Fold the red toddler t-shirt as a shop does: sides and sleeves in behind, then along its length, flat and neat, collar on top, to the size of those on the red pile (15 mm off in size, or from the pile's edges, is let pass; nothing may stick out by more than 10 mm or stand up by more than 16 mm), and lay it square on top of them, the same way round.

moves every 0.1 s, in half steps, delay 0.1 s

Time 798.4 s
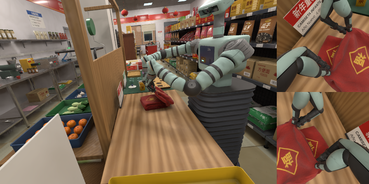C521 R513587502549587508425546453000t512530605i517542605m503542605e553536570 L518587473549587509585455473000t513468606i519458605m502461606e565563412

R479518495502500498500 L479516495500500498500
R479518495500500498500 L479516493500500498500
R479516495500500498500 L479518493500500498500
R478516497500500498500 L479518495500500498500
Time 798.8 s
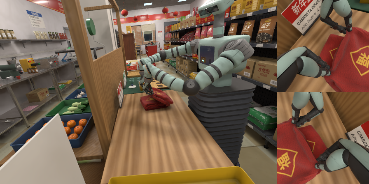C521 R507592501551586509426548453000t512530605i517542605m503542605e551538564 L512592472551586509584453473000t513468606i519458605m502461606e564563415

R480518497500500498500 L479518495500500498500
R481518496 L481516496
R479518495500500498500 L481518496500500498500
R481518496 L481518496
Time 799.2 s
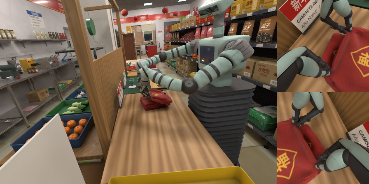C521 R502596500553584509427550453000t512530605i517542605m503542605e550540558 L507597471553585509583451472000t513468606i519458605m502461606e563562418

R482516496 L481516496500500500500
R484514498500500498500 L484514496500500498500
R488510499 L488510497
R492506498 L493506496
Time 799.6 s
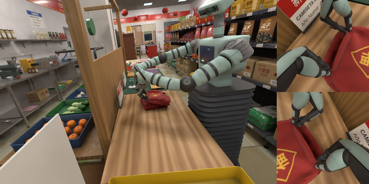C521 R498600500554584509428552453000t512530605i517542605m503542605e549542551 L503600470554584509582450472000t513468606i519458605m502461606e562560421

hold
hold
hold
hold
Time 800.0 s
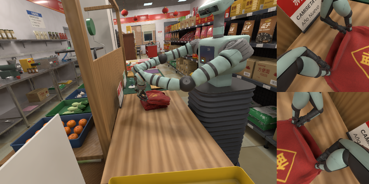C521 R498601500554584509428551453000t512530605i517542605m503542605e549542551 L502601470554584509582450472000t513468606i519458605m502461606e562560421

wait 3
R506488501500500502500 L506488499
R510480502501500504500 L510480500499502504500
R516472504501500506500 L514472501499502506500
R519464504499500506500 L516464502499500506500
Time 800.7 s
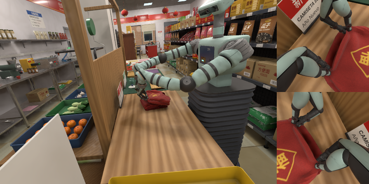C521 R499598500551585509426549453000t512530605i517542605m503542605e550541555 L504598470552585508583452472000t513468606i519458605m502461606e562561419

R520458503498500508500 L518458502498500508500e504504491
R518456502498500510500 L520456503498500510500
R518454504498498510500 L522454503498498510500
R518452504498498510500 L522452503498498510500
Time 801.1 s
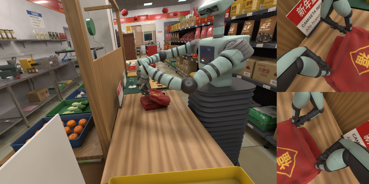C521 R502589501545589508423543452000t512530605i517542605m503542605e550537563 L507589471545589507587458473000t513468606i519458605m502461606e563561416

R518452502498496510500 L522452503498498510500
R516452504498496510500 L522452503500496510500
R513452505497496512500 L519452504499494512500
R511452505497494512500 L515452506497494512500
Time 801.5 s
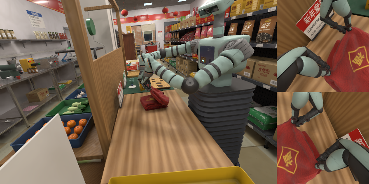C521 R505579501537593507421536449000t512530605i517542605m503542605e552532569 L511579472537593508591466477000t513468606i519458605m502461606e563560412

R507452504497494512500 L509452506497496512500
R503452505497494512500 L505452505497494512500
R497452503497494514500 L503452505497492514500e489480504
R493452505497492514500 L501454504497494514500e490482506
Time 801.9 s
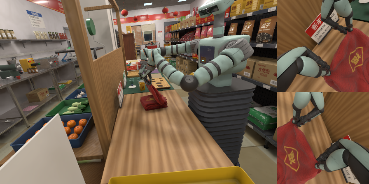C521 R505569502527596507421527445000t512530605i517542605m503542605e553528573 L512569473527596507595474482000t513468606i519458605m502461606e560555412

R493454505497492514500 L501454506497494514500e488478508
R490458506496492516500 L501456506494492515500
R488462506496492516500 L498462508494492515500
R488466506494492515500 L496466507494492515500
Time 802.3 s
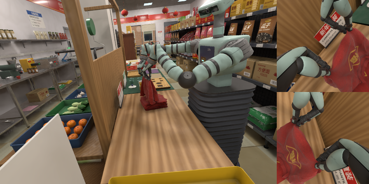C521 R502561503516599506422516440000t512530605i517542605m503542605e554525576 L511561475516599505598484488000t513468606i519458606m502461606e558550413

R485468505494492515500 L494468507494494515500
R482472506494492515500 L490470508494494515500
R480476506495494513500 L488476508497494514500
R483480504497496512500 L488478506497494512500
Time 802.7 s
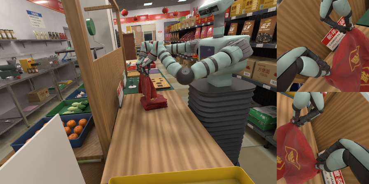C521 R497555505505600502424505435000t512530605i517542605m503542605e555525578 L508555477505600502600495494000t513468606i519458606m502461606e556546415

R487484503498496510500e500514498 L491484504496496509500
R491488502496496507500e498512498 L493490503496498507500
R496494499e498506498 L498494500499498504500
hold
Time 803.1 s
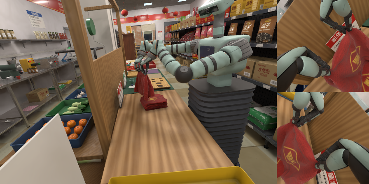C521 R495553505500600500426500433000t512530605i517542605m503542605e555527578 L505553478500600500600500496000t513468606i519458606m502461606e555545417

R502496498
hold
hold
hold
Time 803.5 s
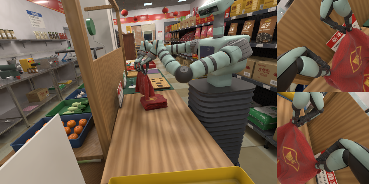C521 R495553505500600500426500433000t512530605i517542605m503542605e555527578 L506553477500600500600500496000t513468606i519458606m502461606e555545416

hold
L502496498 B501505505
B502516517
B504529530
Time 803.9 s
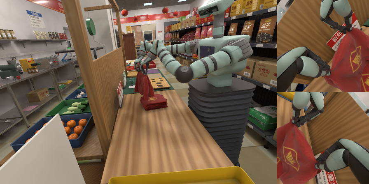C521 R494553501500600499427499432000t512530605i517542605m503542605e552527573 L505553474500600499600500498000t513468606i519458606m502461606e557545412

B505541542
B505551552
B506558559
B506561563
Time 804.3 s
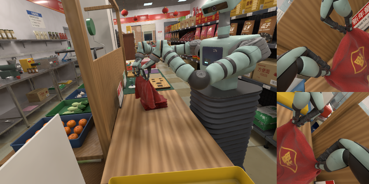C521 R492553455500600500438500421000t512530605i517542605m503542605e539527537 L508553430500600500599500514000t513468606i519458606m502461606e568545378

B506562563
B506559561
B505552555
B504544546
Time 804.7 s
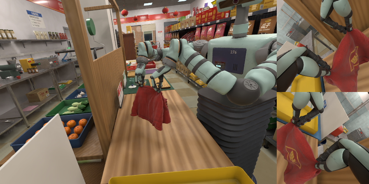C521 R500553404500600500454500411000t512530605i517542605m503542605e531527494 L520553381500600500595500531000t513468606i519458606m502461606e588545343

B504534534
B503521521
B501508509
hold
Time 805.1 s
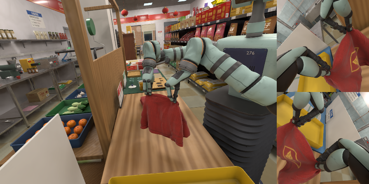C521 R506553383500600501460500408000t512530605i517542605m503542605e530527476 L527553362500600501592500538000t513468606i519458606m502461606e597545329

hold
hold
hold
hold
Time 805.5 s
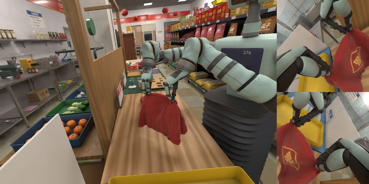C521 R505553386500600500460500408000t512530605i517542605m503542605e530527476 L526553365500600500593500538000t513468606i519458606m502461606e597545329

hold
hold
hold
hold
